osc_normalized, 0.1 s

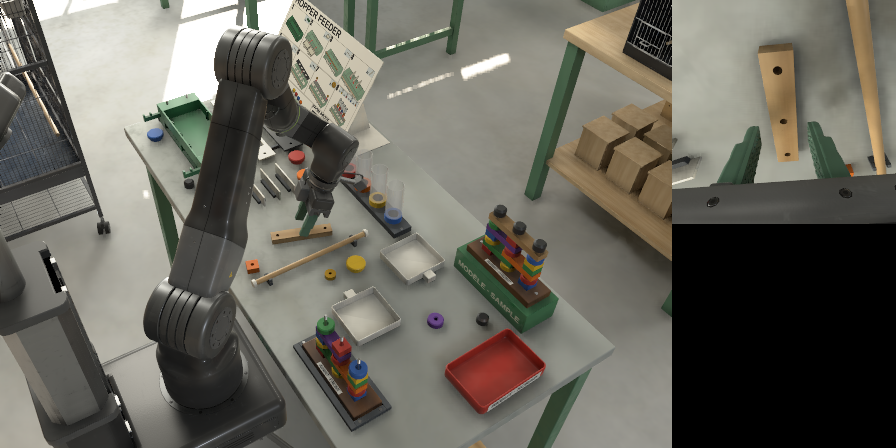R 413 262 41, -33 11 -94, -31 -95 0, 43. Base. Camera -89 -707 1143, 37 60 -71, 86 -51 1

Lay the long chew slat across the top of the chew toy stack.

[0.001, 0.000, -0.042, 0.000, 0.000, 0.000, 0.23, 0.000, 0.000, 0.000]
